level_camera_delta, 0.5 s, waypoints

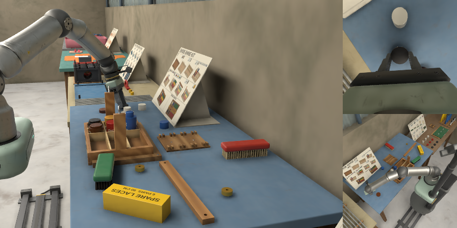R -227 421 1590, 29 96 -3, -13 0 -99, 47. Base. Camera 441, 0 28 96, 100 0 0

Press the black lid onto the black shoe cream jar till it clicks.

R490434430500506500490 B500500500
